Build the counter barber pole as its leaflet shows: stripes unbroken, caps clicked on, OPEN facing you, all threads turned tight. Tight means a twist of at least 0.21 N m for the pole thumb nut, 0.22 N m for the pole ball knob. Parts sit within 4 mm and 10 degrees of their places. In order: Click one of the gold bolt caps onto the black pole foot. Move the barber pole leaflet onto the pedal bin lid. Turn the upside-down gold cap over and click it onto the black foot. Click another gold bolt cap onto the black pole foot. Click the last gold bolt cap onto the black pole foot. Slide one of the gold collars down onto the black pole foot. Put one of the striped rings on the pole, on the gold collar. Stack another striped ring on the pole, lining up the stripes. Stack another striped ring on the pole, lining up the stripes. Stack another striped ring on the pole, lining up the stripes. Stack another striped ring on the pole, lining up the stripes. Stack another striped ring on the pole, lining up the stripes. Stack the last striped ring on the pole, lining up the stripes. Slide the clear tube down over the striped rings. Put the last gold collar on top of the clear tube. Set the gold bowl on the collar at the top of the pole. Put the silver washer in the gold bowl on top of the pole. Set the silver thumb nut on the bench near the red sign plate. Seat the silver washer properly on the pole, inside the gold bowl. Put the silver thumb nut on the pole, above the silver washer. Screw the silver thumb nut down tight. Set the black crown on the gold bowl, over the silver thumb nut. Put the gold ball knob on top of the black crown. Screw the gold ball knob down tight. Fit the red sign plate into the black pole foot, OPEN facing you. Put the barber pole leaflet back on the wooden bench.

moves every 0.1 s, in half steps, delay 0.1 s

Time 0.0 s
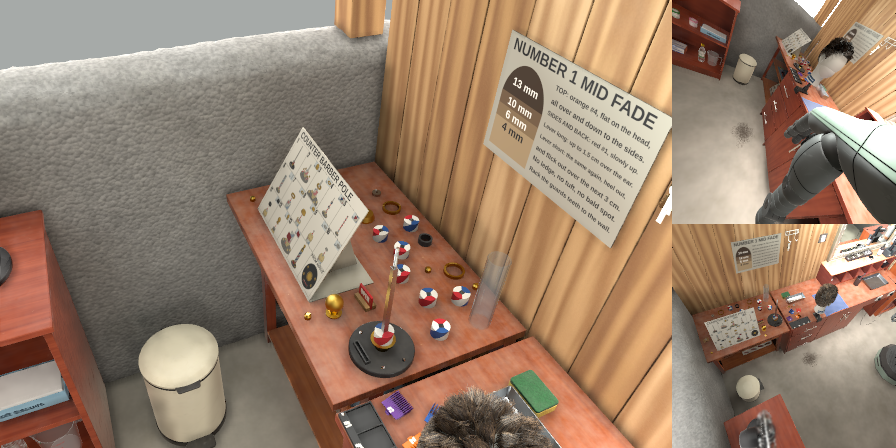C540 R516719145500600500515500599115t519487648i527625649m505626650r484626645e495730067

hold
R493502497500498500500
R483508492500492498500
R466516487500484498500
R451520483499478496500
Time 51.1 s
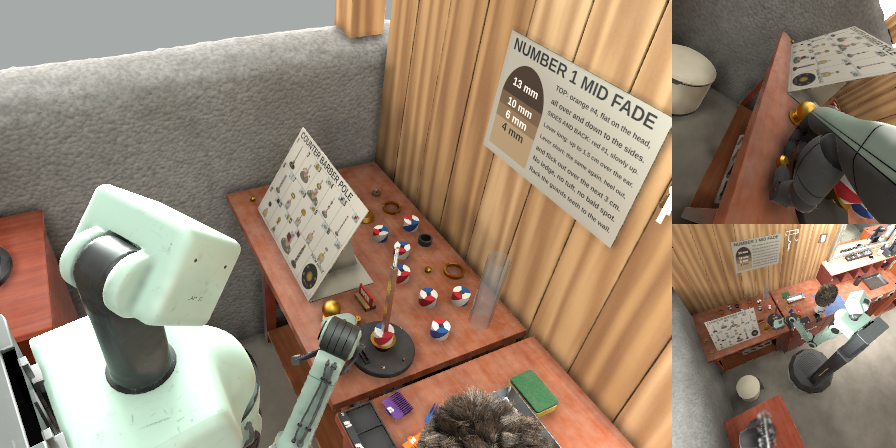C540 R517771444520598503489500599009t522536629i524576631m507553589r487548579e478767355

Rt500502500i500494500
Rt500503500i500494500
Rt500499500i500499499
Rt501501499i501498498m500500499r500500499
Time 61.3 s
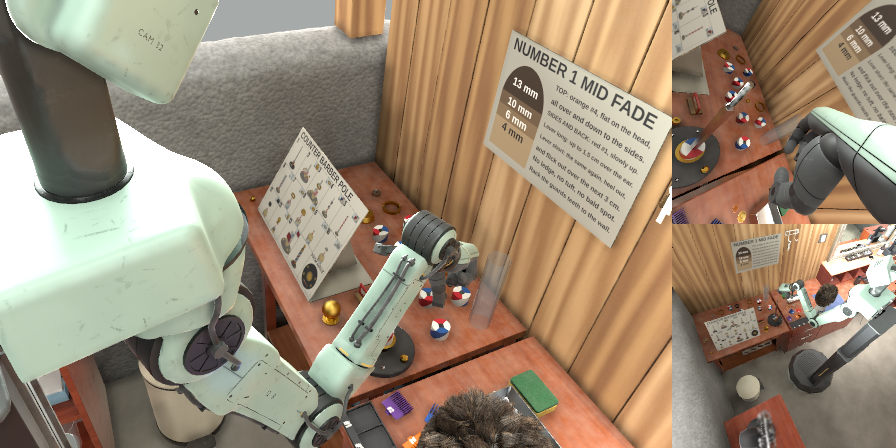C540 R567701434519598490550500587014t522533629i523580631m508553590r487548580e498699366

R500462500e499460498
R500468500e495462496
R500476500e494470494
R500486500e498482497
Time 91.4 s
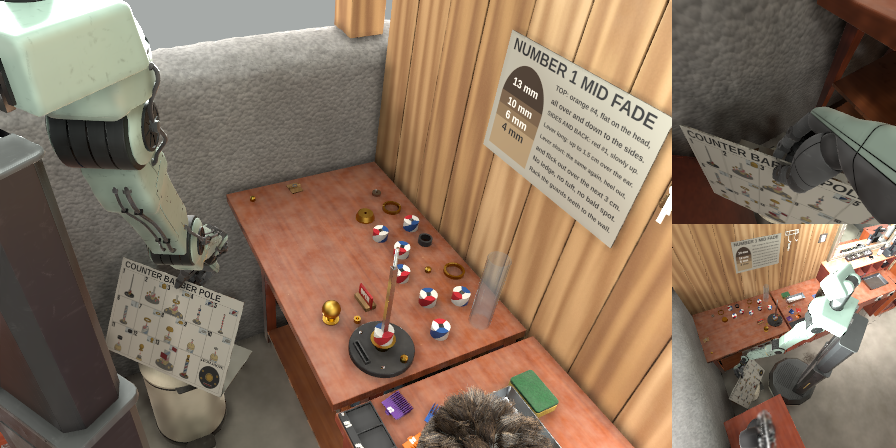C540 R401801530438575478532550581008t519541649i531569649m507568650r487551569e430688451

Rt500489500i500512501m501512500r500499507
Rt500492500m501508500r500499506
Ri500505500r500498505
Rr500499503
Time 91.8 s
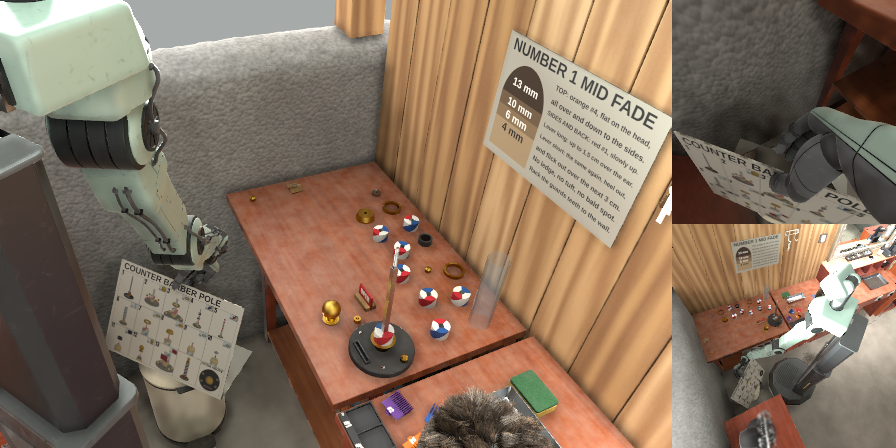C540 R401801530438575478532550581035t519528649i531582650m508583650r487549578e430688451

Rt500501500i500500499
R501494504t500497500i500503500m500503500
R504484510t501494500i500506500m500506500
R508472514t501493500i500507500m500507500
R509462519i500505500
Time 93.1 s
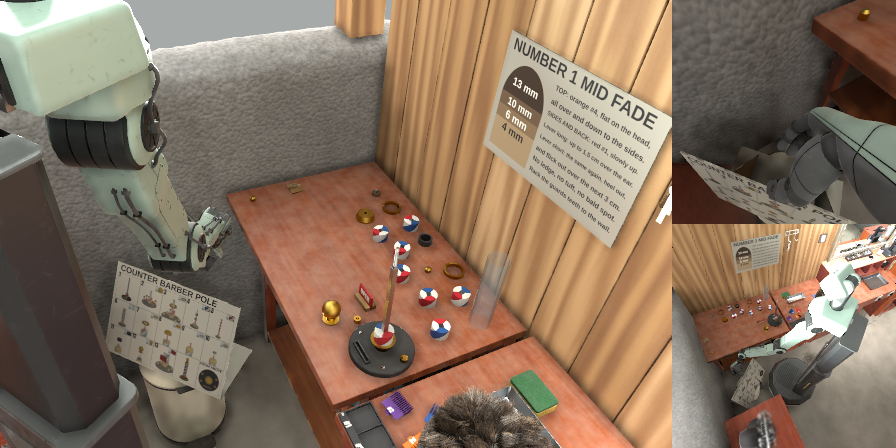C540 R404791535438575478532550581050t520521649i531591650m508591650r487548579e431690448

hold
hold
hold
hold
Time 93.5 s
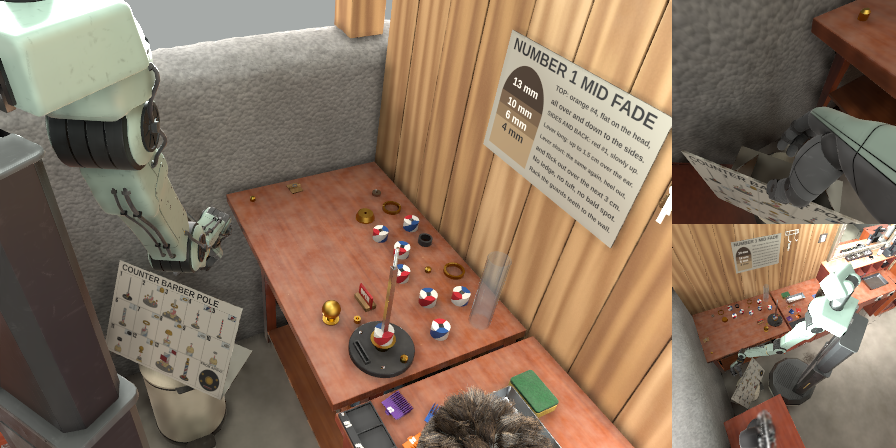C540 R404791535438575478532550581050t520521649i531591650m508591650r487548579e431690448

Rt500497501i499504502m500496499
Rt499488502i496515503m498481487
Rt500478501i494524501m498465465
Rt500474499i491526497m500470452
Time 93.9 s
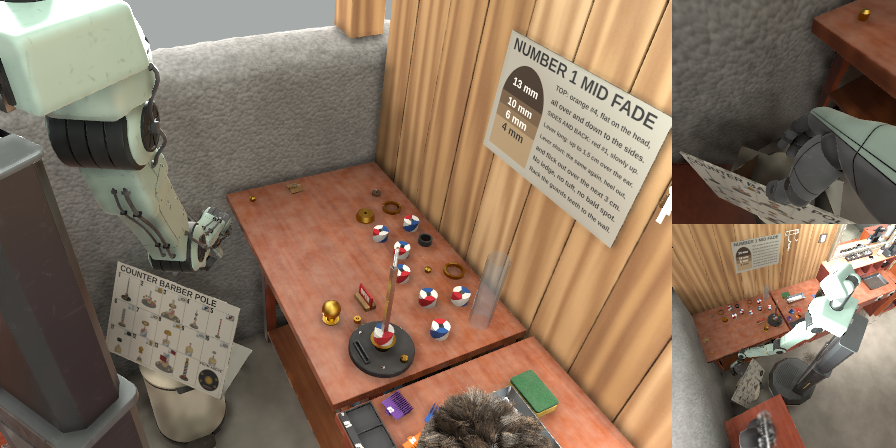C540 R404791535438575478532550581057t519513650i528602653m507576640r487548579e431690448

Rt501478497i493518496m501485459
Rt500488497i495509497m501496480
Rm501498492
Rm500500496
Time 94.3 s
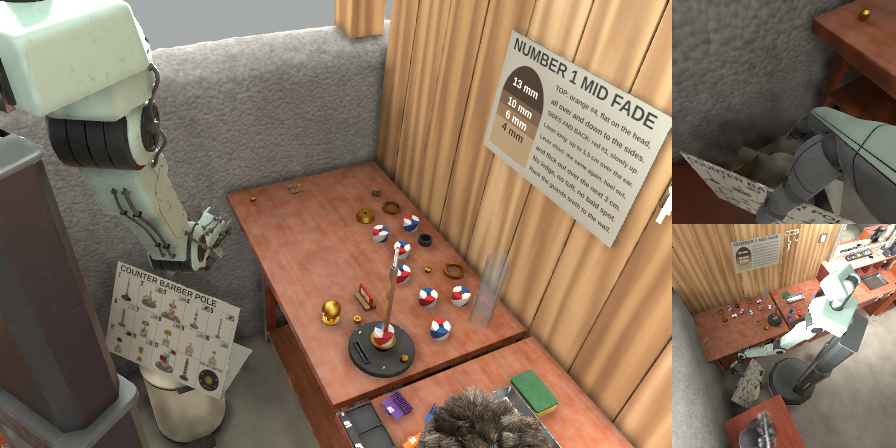C540 R404791535438575478532550581081t520489648i520624649m507553594r487548579e431690448

R501500499t500505501i500499500
R510492496500504497500t500509501i500495501
R522482491499508496500t500512501i500492501
R536472483497512491500t500511500i500491501
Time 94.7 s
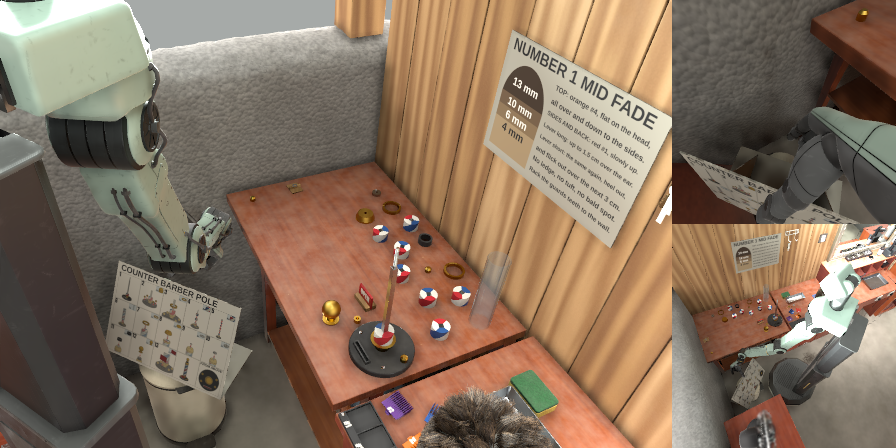C540 R406790535438576479534550580073t520495648i520621649m508553590r487548579e431691444

R547462478496516487500t500511500i500491500
R559452472493522484500t500511500i500490500
R569448468491526481500t500511500i500490500
R579444462488528478500t500511500i500490500
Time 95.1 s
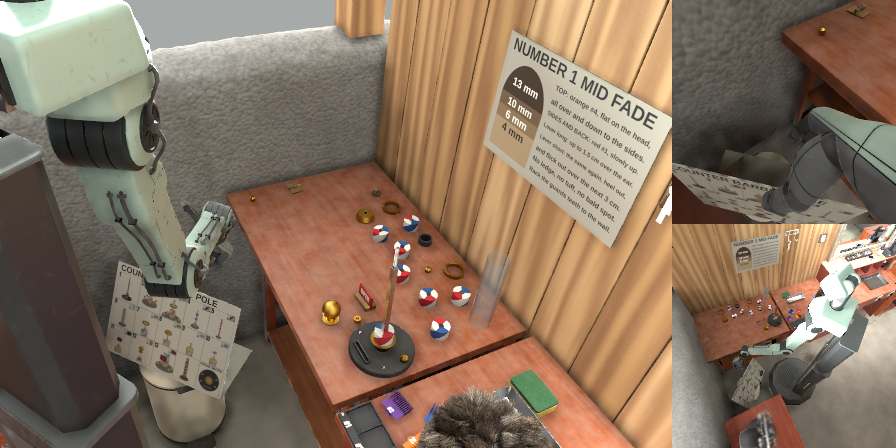C540 R417781530444582485550548572052t520509649i520608650m508553590r487548579e431696430

R591438456485530475500t500511500i500490500
R602436454483532472500t500510500i500490500
R606440453481532471500t500509500i500489500
R608446451478530471500t500508500i500489500
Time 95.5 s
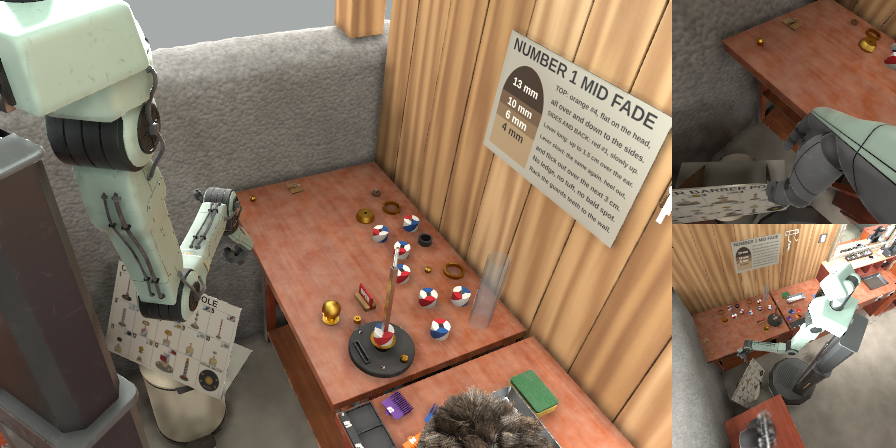C540 R439767520457590489574542552032t520522649i520595650m508553590r487548579e432697421

R609450450475528474500t500508500i500489500
R611454449473528474500t500499500i500496500
R612460450473528474500t500504499i500495499m500500499r500500499
R611464452471526475500t500499500i500499500m501500500r500500501
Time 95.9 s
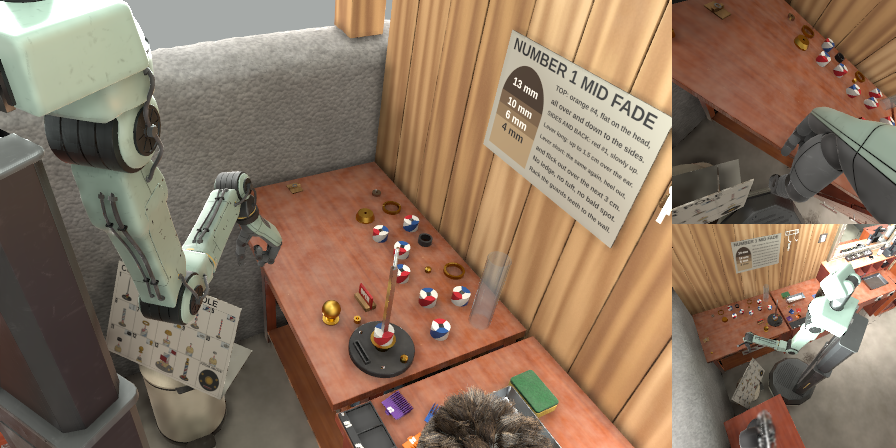C540 R460758510470594482589534530020t520529649i520585650m508552590r487548579e433697423

R611468449467524476500t500503500i500497500r500500501
R615470447465526478500t500503501i500497501m500500501
R617472446464528479500t500501500i500499500
R617472443462528483500t500510498i501490498m499500498r500500498
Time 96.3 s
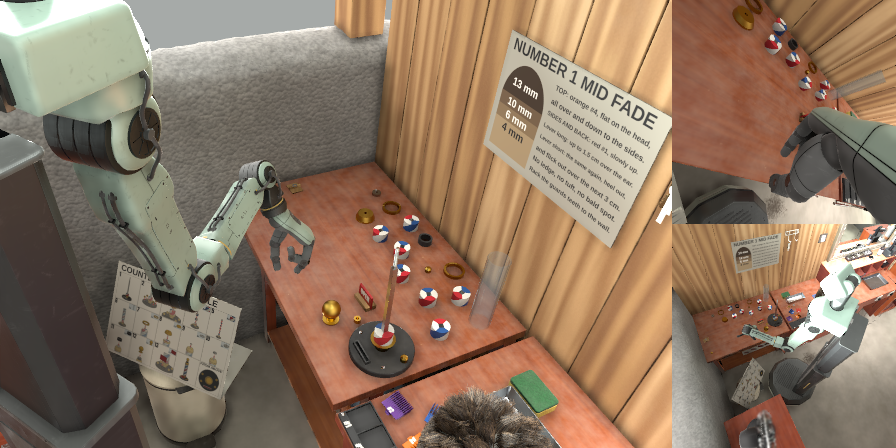C540 R486750498481592467598522505017t520531649i520582650m508552590r487548580e438695431

R615474442461528484500t500501500i500498500m499500500r500500499
R611478443462526489500t500503499i500497499m500500499
R601480447465524492500t500497501i500503501m500500501r500500501
R587484452469522493500
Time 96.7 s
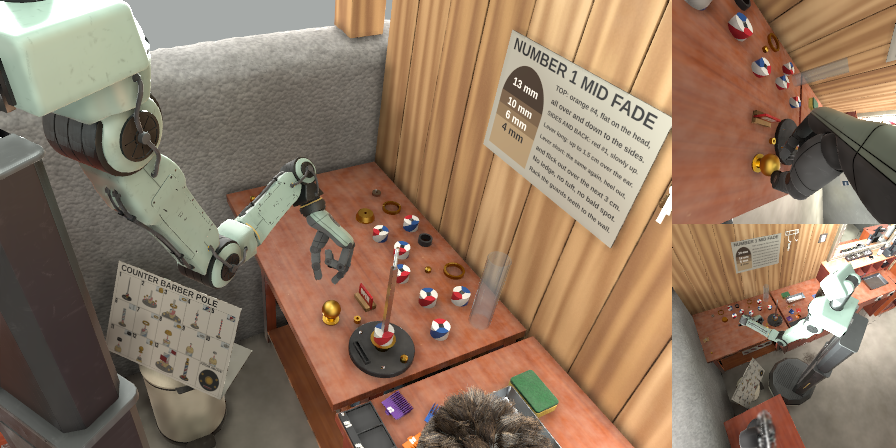C540 R513744483480581445597508476010t520535648i521577649m508552589r487548579e453687445

R568488461475518496500
R551492469480514499500t500499500
R533494480487510498500i499500500
R519496488493504498500
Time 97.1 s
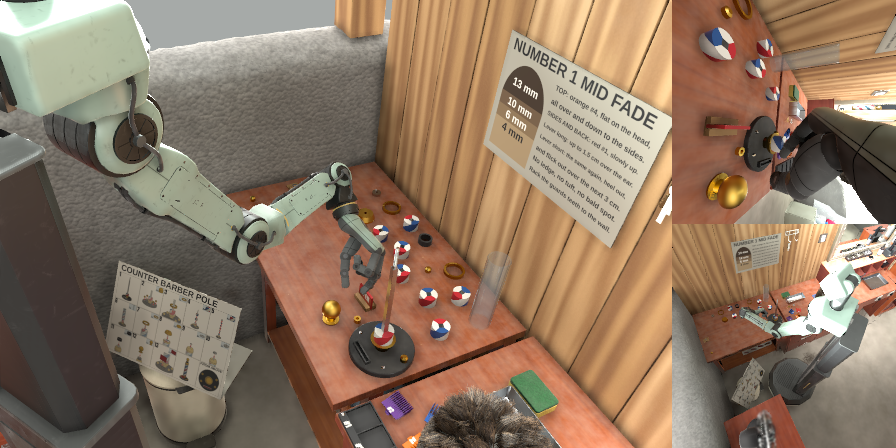C540 R527741474473571435593501462014t519533649i521579650m508552589r487548580e464680452

hold
hold
R499500501500500500500
hold
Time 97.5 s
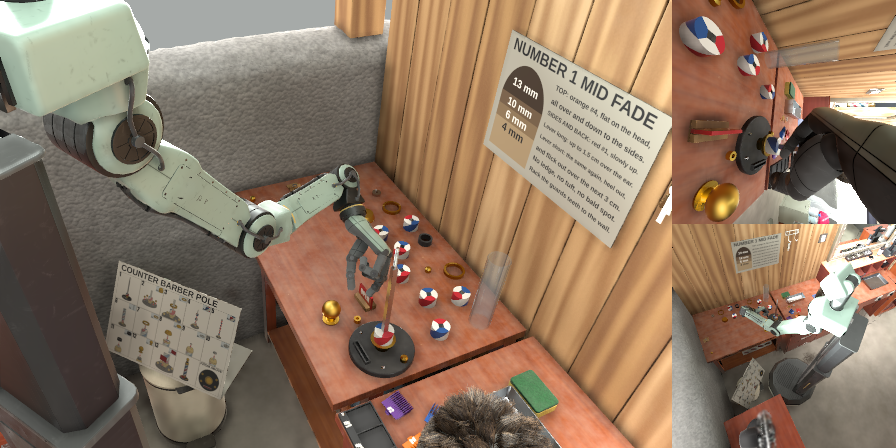C540 R528741473472570434592500461014t519533648i520580650m508552589r487548580e464680453

hold
R500504500
R500514500e500516500
R500530500e500534500
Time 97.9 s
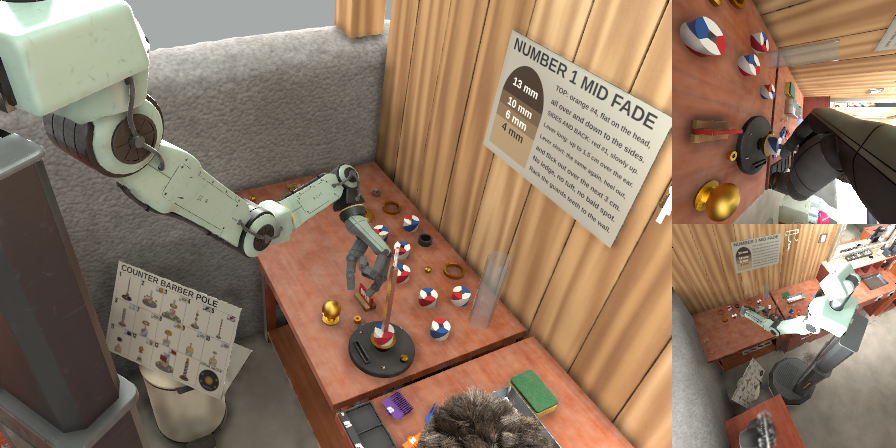C540 R528742473472570434592500461014t519533648i520580650m508552589r487548580e465681453

R500546500e500542500
R501552501e501540501
R500548500e501540501
R500542500e500540500
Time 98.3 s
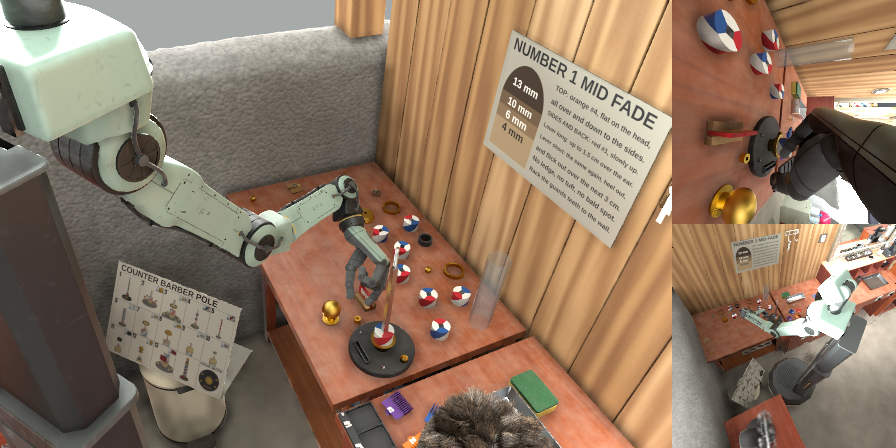C540 R528752473472569434592500461014t519533648i520580650m508552589r487548580e465690453

R500538500e499542499
R500528500e497544497
Re497528497
hold
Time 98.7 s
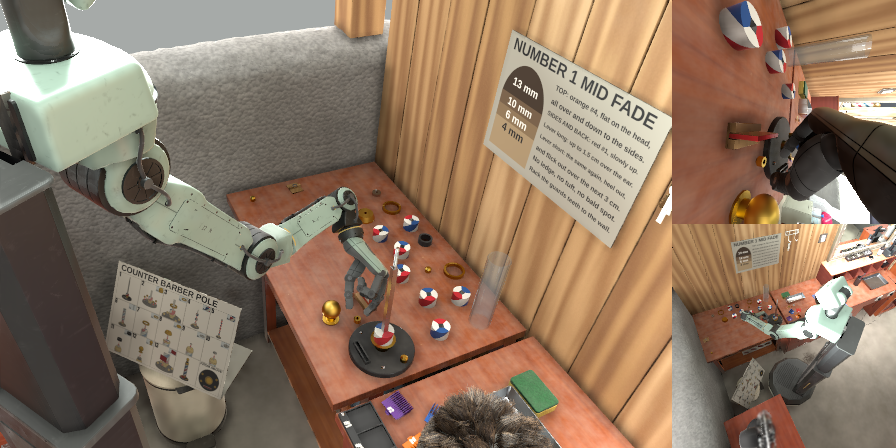C540 R528759473472570434592500461014t519533648i520580650m508552589r487548580e465697453

hold
hold
hold
R500512497
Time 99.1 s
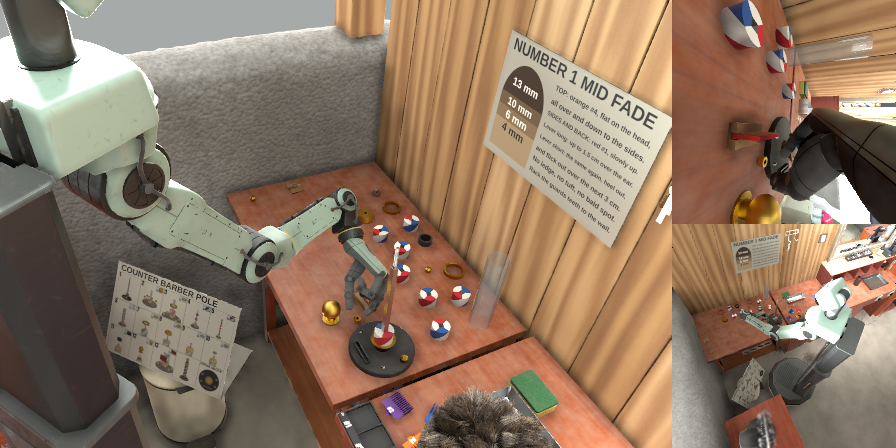C540 R528759473472570434592500461014t519533648i520580650m508552589r487548580e464698453

R502524496
R502532496
R500532497
R500526497
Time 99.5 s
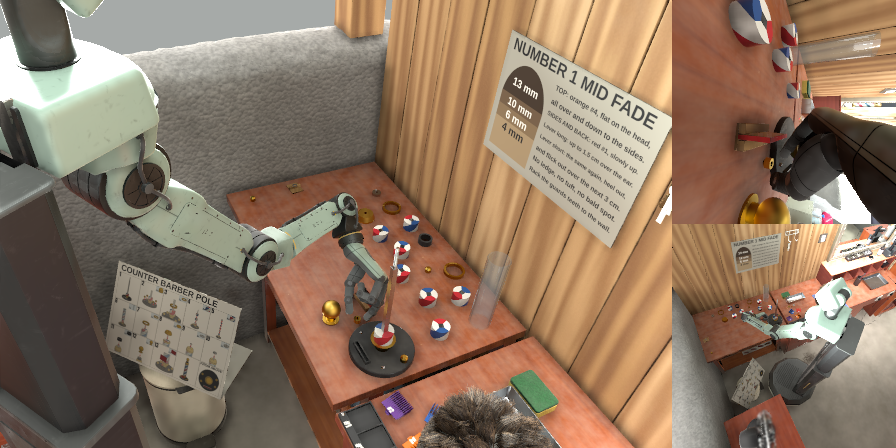C540 R528763473472569434592500461014t519533648i520580650m508552589r487548580e465697453

R499524499t500501500i500499500
R499526499t500505500i501496500
hold
Rt500504500
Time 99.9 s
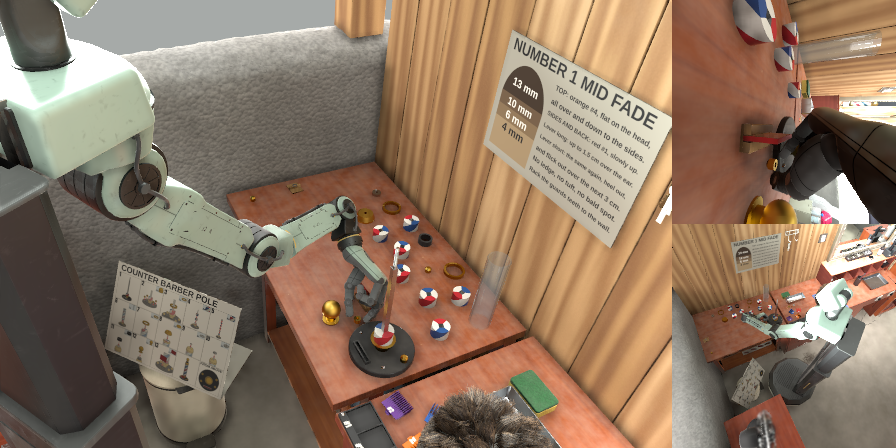C540 R528764472473569433592498461012t519534648i520579650m508552589r487548580e466696455

Rt500504500i501495500
hold
Rt500504500i501495500
Rt500504500i501493500
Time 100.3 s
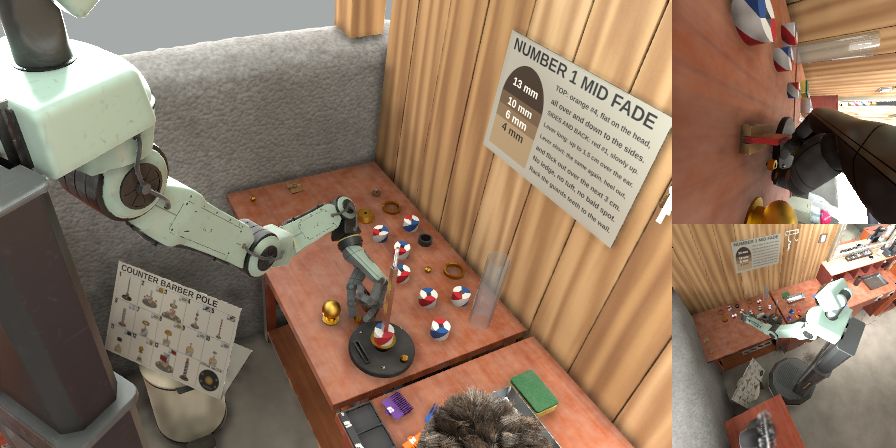C540 R529764472474569433592497461006t520540649i520577650m508552589r487548580e466696455

hold
Rt500504500i501491499
Ri502490499
Rt500504500i502489499
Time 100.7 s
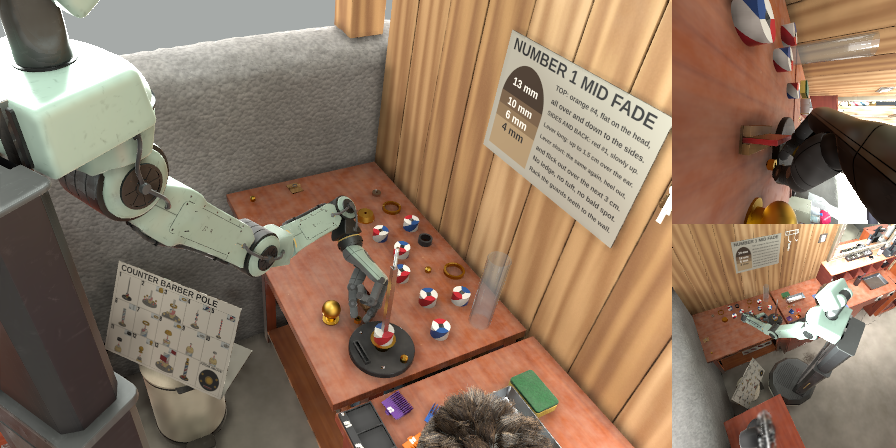C540 R529764473474569433592497461000t520545649i520576652m508552589r487548580e466696455

Rt500504500i502488498
Rt500504500i502487498
Rt499500500i502489498
Rt500504498i503485496m500500498r500500498
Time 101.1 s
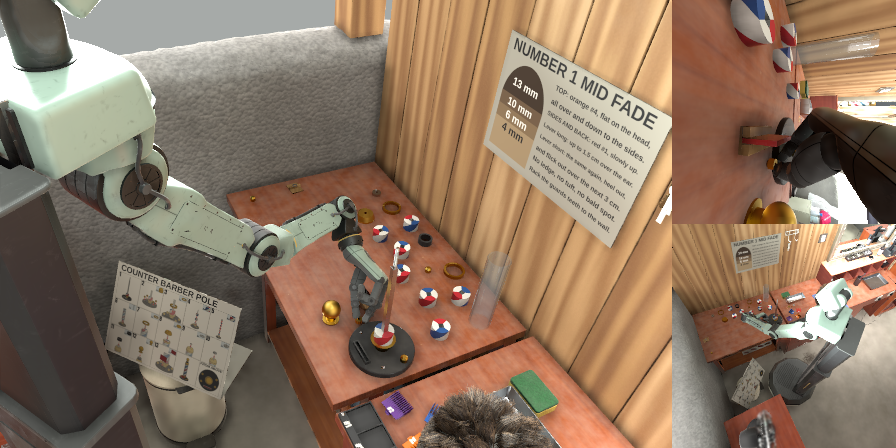C540 R529764473474569433592497461000t520549649i521573653m508552589r487548580e466696455

R496524498t501507497i503482495m500500496r500500496
R494520500t501507498
R494508500m500500496r500500496
R493496498t501506499i501492498m501500496r500500497
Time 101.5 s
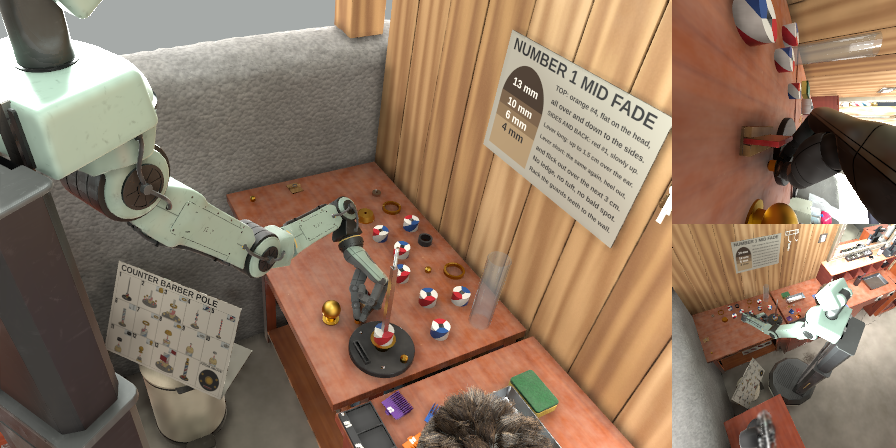C540 R529765473473569433592498461000t519549648i522564651m508552586r487549576e466696455

R494484497i501493498r500500497
R499478499t501508498i501493498m500500496r500501497
R499478499t501506499i501495499m500501497
R500486500m500501500r500501500
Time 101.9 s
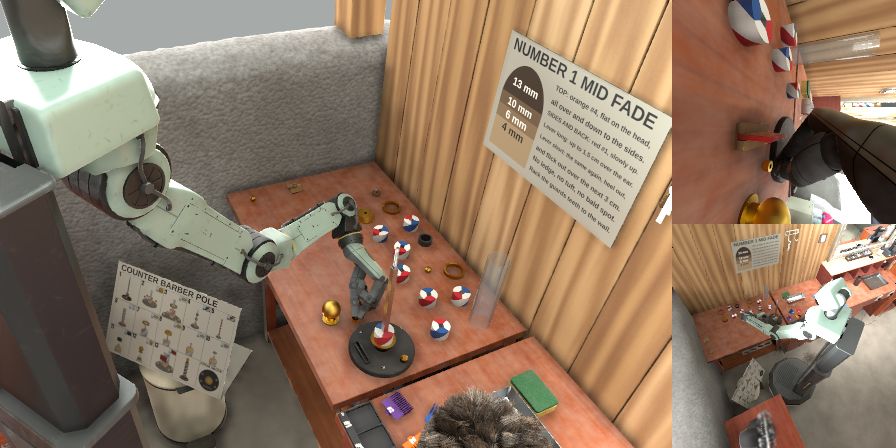C540 R528762472472570434592500461000t519549649i522563650m508552581r487549572e465698453

Rt501504499i501496499m500500503r500500502
Rt500502499i500498499m500499505r500499504
Rm500499505r500499505
Rt500504499i500496499m500500504
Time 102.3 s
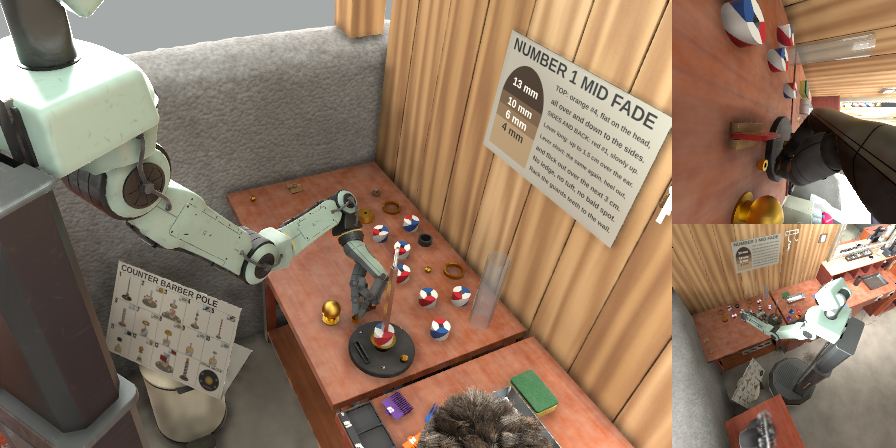C540 R528760472472570434592500461000t519549649i522563651m508552583r487549574e464698452

Rt500504500i500498500
Rt500504499m500500502r500500501
Rt500502499i500498499r500500501
Ri500499500r500500502
Rm500500501
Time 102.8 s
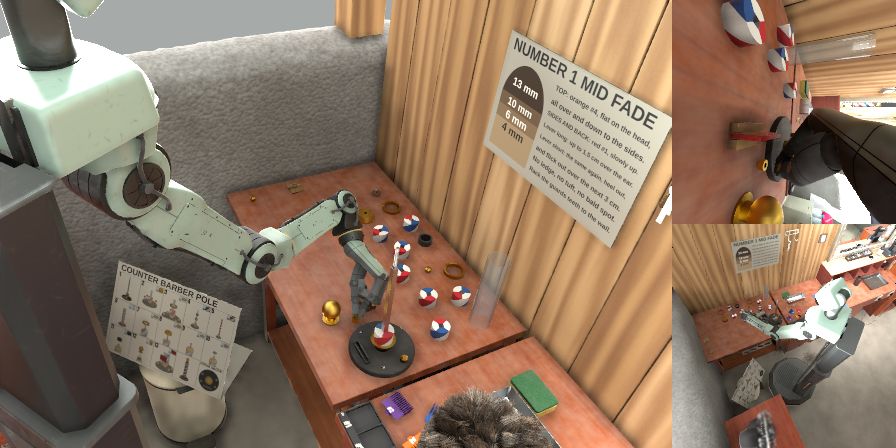C540 R528760472472569434592500461000t519548649i522563650m508552588r487549578e464698452

Rt501503499i501499500
Rt501504499i501497499r500500499
Rt501505499i501495499m500500498r500500498
R500498500m500500497r500500497
R500484500500498500500m500500496r500500497
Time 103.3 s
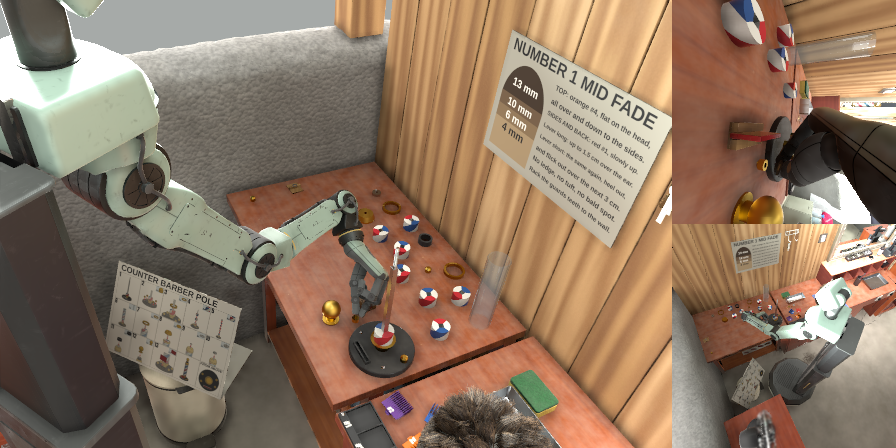C540 R528760472472570434592500461000t519549649i523564651m508552587r487549577e464698452

R500472500501496499500t500501499i500499499
R497474500504482499500t500501499m500500501r500500501
R497482500507466499500m500500503r500500502
R496488498511458498500t500503499r500500502
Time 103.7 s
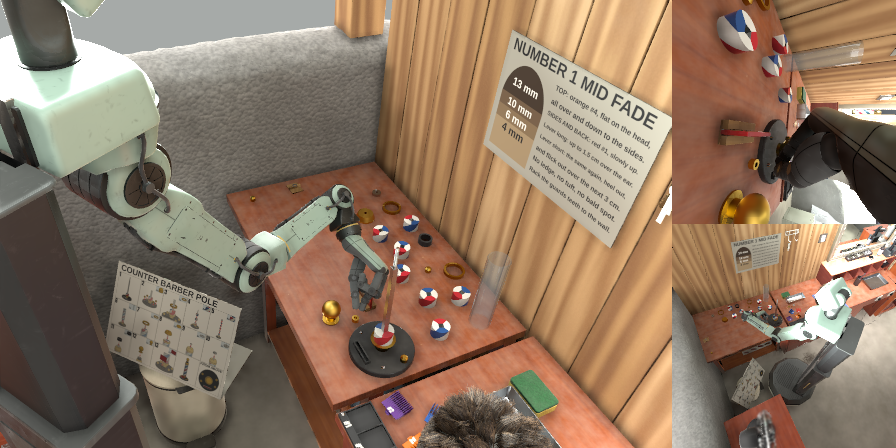C540 R528755473479571433596501471000t519547649i523562650m508552586r487549576e461701449

R496490498511452498500
R497490497513448499500t500503499i500501500
R497490497516446499500t500497499i499507501m500500501r500500501
R497492494518444502500t500489500i498516502m500500502r500500502
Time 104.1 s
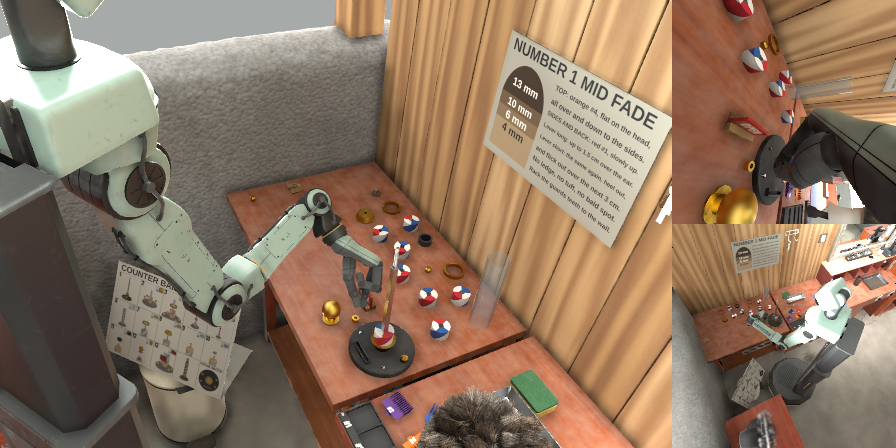C540 R529752473504578438600501508000t519547649i523562650m508552588r487549578e449711434

R499492490525446507500t500485500i497520502
R502492485535452511500i498517501
R505496482546472517500i499511499
R506500478552494523500t501499500i500502498
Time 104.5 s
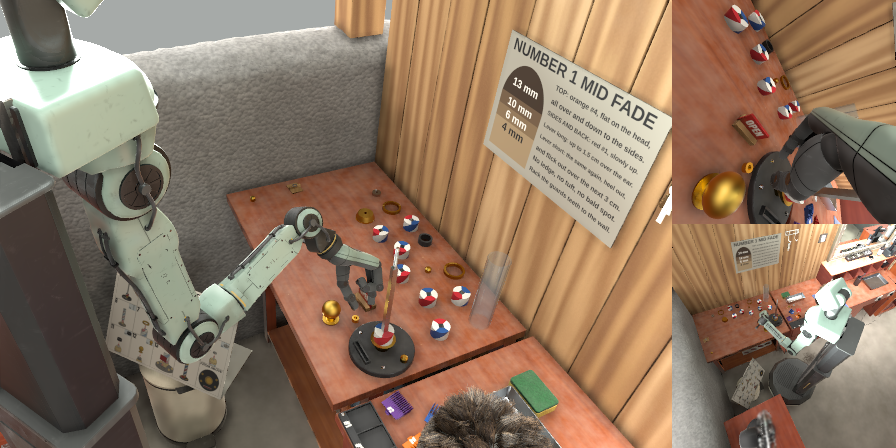C540 R529751471518590461590501544015t519532649i520580652m508552589r487549579e438716416

R504508480554502526500
R498518486554504526500
R495522491547500524500
R492524497540494520500
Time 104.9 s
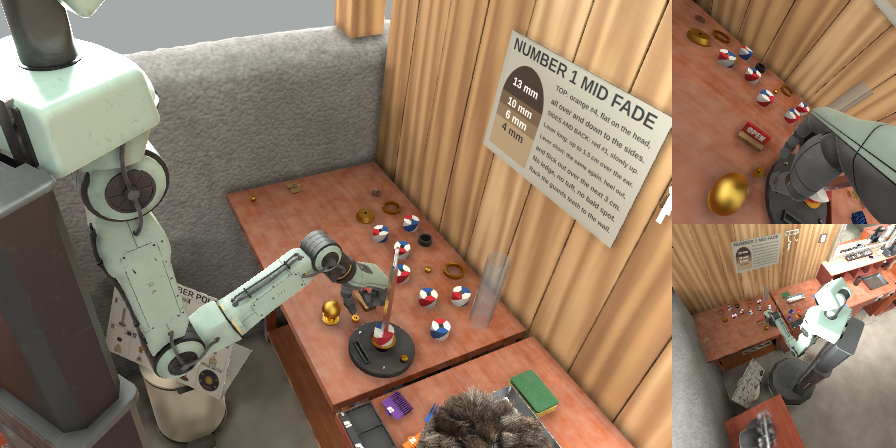C540 R529754470497600504589501545015t520532649i521580650m508552589r487549579e433717407

R491522503529492514500t500501500
R494516503517492509500
R496508501510496505500
hold
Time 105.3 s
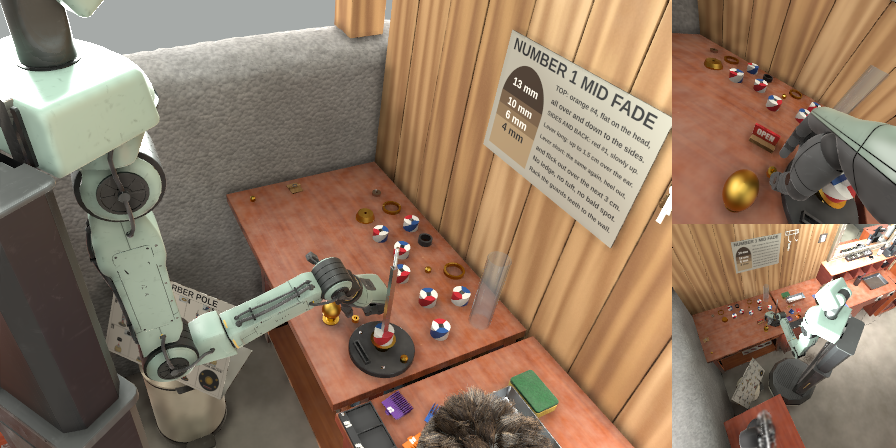C540 R527758471489598519587500549014t520533649i521580650m508552589r487549579e432717406

hold
hold
R501514501
R503526503
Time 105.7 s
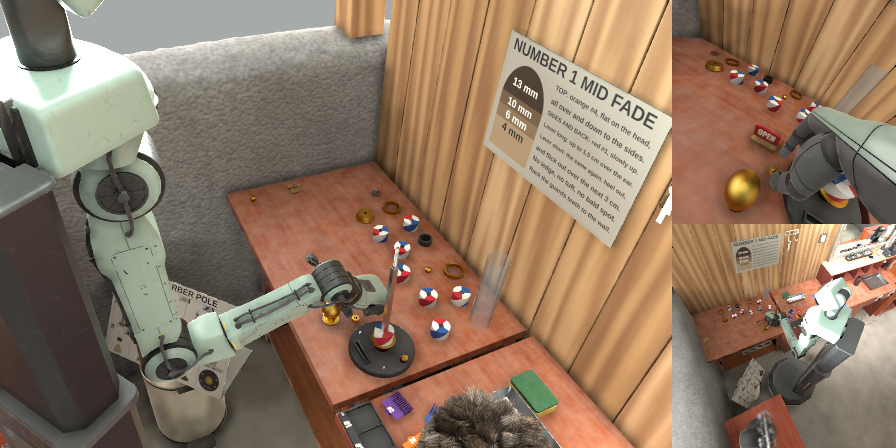C540 R527759471489597520587500549014t520533649i521580650m508552589r487549579e431717406

R500532503
R500534503
R500528500
R500518500
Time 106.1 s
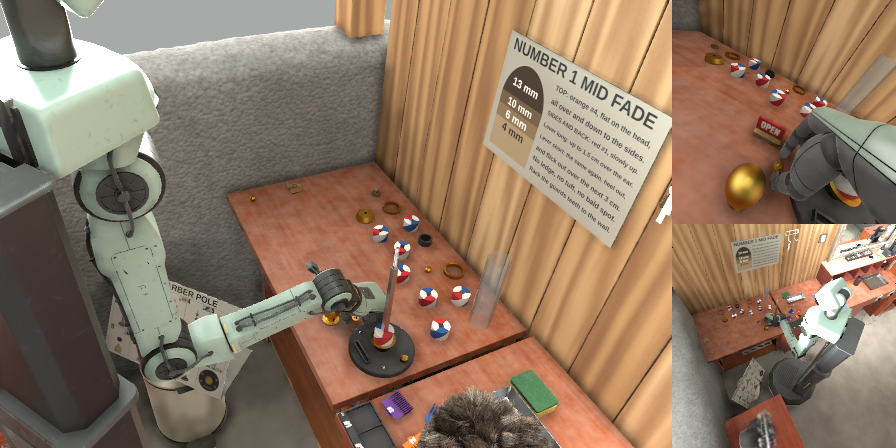C540 R527766471489597520587500549014t520533649i521580650m508552589r487549579e431717406

R500510500
hold
Rt500501500i500498500
Rt500504500i500495500
Ri500495500
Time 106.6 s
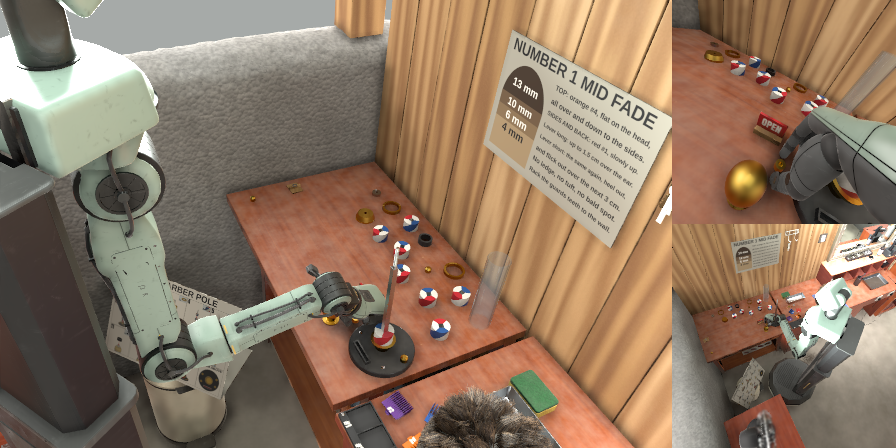C540 R527767471489597520587500549013t520533649i521579650m508552589r487549579e431717406

Rt500505500i501494500
Rt500505500i501494500
Rt500505500i501494500
Rt499506500i500494500
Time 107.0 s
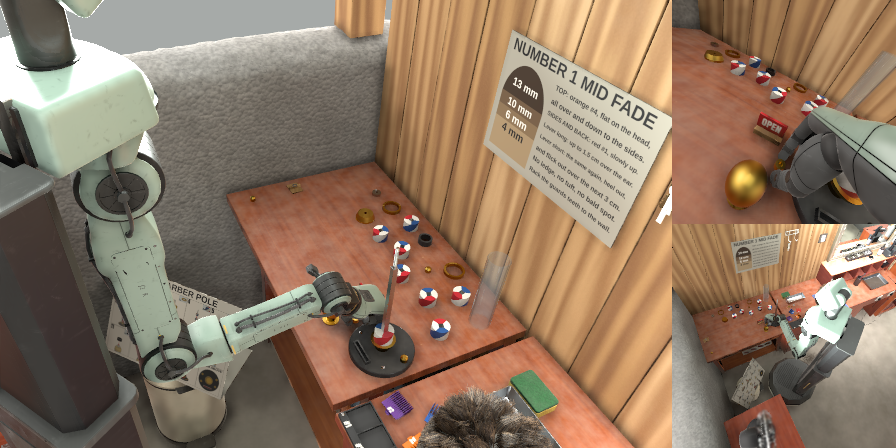C540 R527767471489597520587500549006t520536649i522572651m508552589r487549579e431717406

Rt499503499i500497499
Rt500506498i501494498m500500499r500500499
Rt500510497i501492497m500499496r500500496
Rt500509497
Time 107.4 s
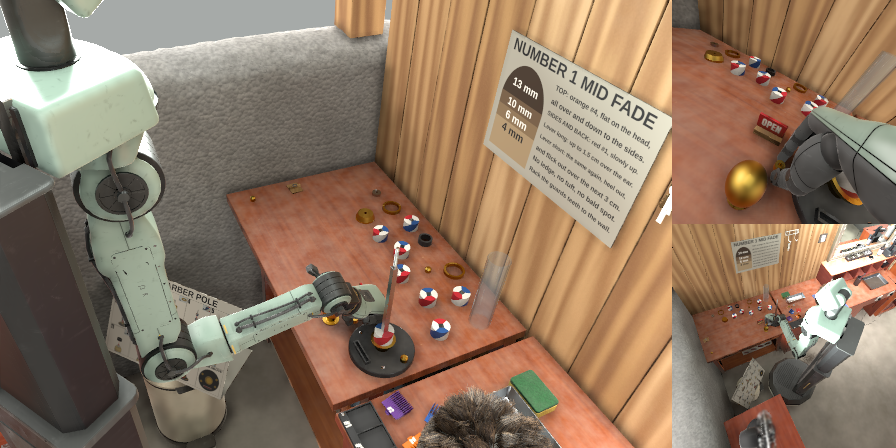C540 R527767471489597520587500549005t520537649i521570650m508552589r487549579e431717406

Rt500510498i501492498m500500496r500500496
R500500500t500509498m500500496r500500497
R500496500m500500496r500500497
R500488500t500508498i501493497m500500496r500501497
